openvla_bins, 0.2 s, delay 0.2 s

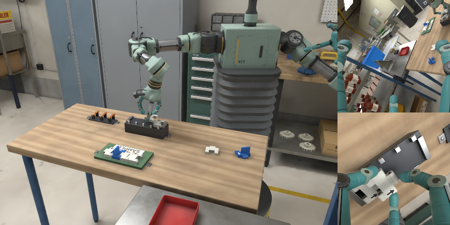R -101 7 1318, -25 82 51, -10 -54 83, 47, tips 0 -38 146, 18 10 142, -31 18 146. L 631 -270 1138, -87 32 -37, -40 -3 92, 142, tips 0 82 147, 71 -41 147, -71 -41 147. Base. Camera 1571, -1 -90 -43

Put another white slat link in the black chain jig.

129 128 128 128 128 128 56 128 128 128 128 128 128 128 128 128 128 128 128 128 128 128 255 128 128 128 128 128 128 128 128 128 128 128 128
